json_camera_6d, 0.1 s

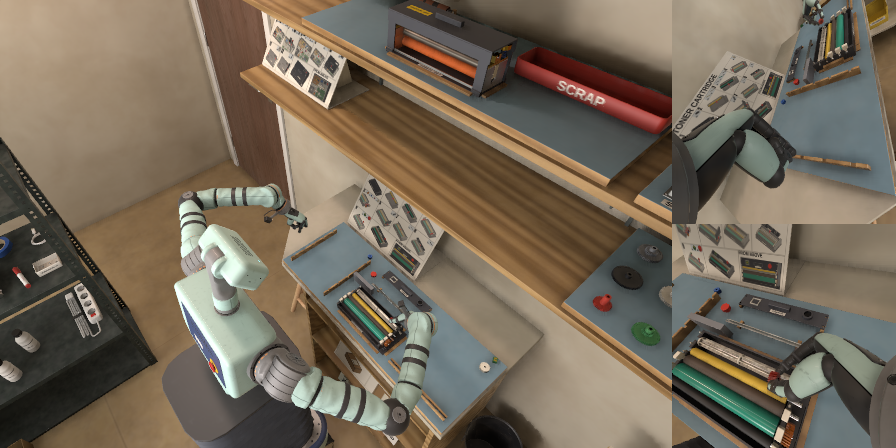R 203 335 1481, -69 30 66, 66 -14 74, 4, tips 13 27 104, 13 49 105, 6 38 53. L -145 26 1689, 4 67 74, -99 -6 10, 0, tips 18 -37 68, 15 -39 104, 5 -36 63. Base. Camera 1418, -3 -67 -74
{"right": {"position": [0.203, 0.335, 1.481], "rotation": [-0.312, -0.944, 0.104, 0.656, -0.136, 0.743], "gripper": 0.004, "thumb": [0.013, 0.027, 0.104], "index": [0.013, 0.049, 0.105], "middle": [0.006, 0.038, 0.053]}, "left": {"position": [-0.145, 0.026, 1.689], "rotation": [-0.109, 0.741, -0.663, -0.993, -0.056, 0.101], "gripper": 0.000, "thumb": [0.018, -0.037, 0.068], "index": [0.015, -0.039, 0.104], "middle": [0.005, -0.036, 0.063]}, "base": [0.000, 0.000, 0.000]}

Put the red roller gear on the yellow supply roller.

{"right": {"position": [0.217, 0.358, 1.461], "rotation": [-0.159, -0.983, 0.090, 0.641, -0.033, 0.767], "gripper": 0.000, "thumb": [0.014, 0.035, 0.102], "index": [0.014, 0.041, 0.103], "middle": [0.006, 0.038, 0.054]}, "left": {"position": [-0.145, 0.026, 1.689], "rotation": [-0.109, 0.740, -0.663, -0.993, -0.056, 0.102], "gripper": 0.000, "thumb": [0.018, -0.037, 0.068], "index": [0.015, -0.040, 0.105], "middle": [0.005, -0.036, 0.063]}, "base": [0.000, 0.000, 0.000]}
